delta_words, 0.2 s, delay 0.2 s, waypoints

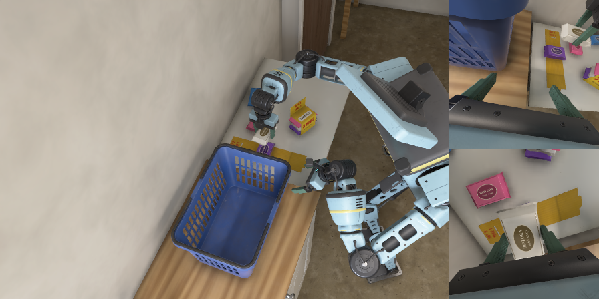R 4 1437 1102, 0 100 -1, 86 0 -51, 63. L 132 1399 845, -59 73 33, 48 0 88, 110. Base. Camera 1566, -9 81 58, 99 12 0

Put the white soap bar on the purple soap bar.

R left 4 down 57 near 13 ccw 7 close 10 L right 0 B500500500
